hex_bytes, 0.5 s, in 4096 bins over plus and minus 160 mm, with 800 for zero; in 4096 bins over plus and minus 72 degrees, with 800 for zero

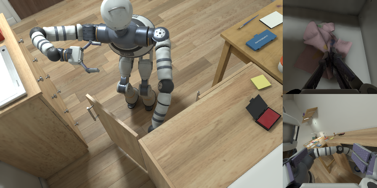R -283 819 739, 99 7 -9, -11 42 -90, 120. L 57 1389 389, 45 71 -54, -73 -6 -68, 3. Camera 1866, -8 84 53, 100 10 0

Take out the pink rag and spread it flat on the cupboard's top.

80080080080080080000081C7F873C800800800F5F
